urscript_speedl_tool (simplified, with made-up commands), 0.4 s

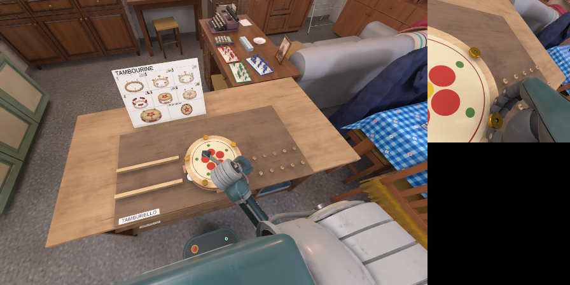R 95 645 262, 0 100 0, 68 0 73, 21, tips 15 28 124, 24 64 125, 7 65 125, -10 43 56, -22 41 51. Base. Camera 723, 0 84 54, 100 0 0

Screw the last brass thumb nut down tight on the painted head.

speedl(in_tool([-0.002, 0.001, -0.002, -0.02, 0.00, -1.68]), a=5)
rq_move(182)
set_thumb([0.000, -0.007, 0.000])
set_index([0.000, 0.005, 0.001])
set_middle([0.000, 0.005, 0.001])
set_ring([0.000, 0.000, 0.000])
set_little([0.000, 0.000, 0.000])
set_base([0.000, 0.000, 0.000])
